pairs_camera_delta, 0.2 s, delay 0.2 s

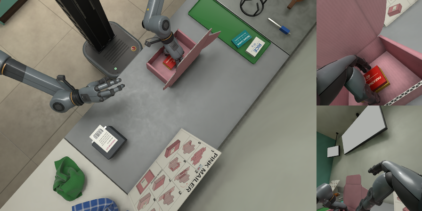R -178 -95 766, 77 -49 41, 58 27 -77, 96, tips 17 -13 122, 29 102 125, 6 107 125, -13 40 67. L 75 -240 1021, 0 14 99, -75 -65 9, 75, tips 16 -1 123, 28 -92 125, 6 -93 125, -13 -40 64. Base. Camera 1011, 1 -13 -99

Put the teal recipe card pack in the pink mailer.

R: position x=+0 y=+0 z=+0 thumb thumb_x=+0 thumb_y=+0 thumb_z=+0 index index_x=+0 index_y=+4 index_z=-1 middle middle_x=+0 middle_y=-1 middle_z=+0 ring ring_x=+0 ring_y=-1 ring_z=+0 | L: position x=+6 y=-14 z=-48 grip=+1 thumb thumb_x=+0 thumb_y=+1 thumb_z=+0 index index_x=+0 index_y=+0 index_z=+0 middle middle_x=+0 middle_y=-1 middle_z=+0 ring ring_x=+0 ring_y=+0 ring_z=+2 | base forward=+0 left=+0 turn_left=+0.0
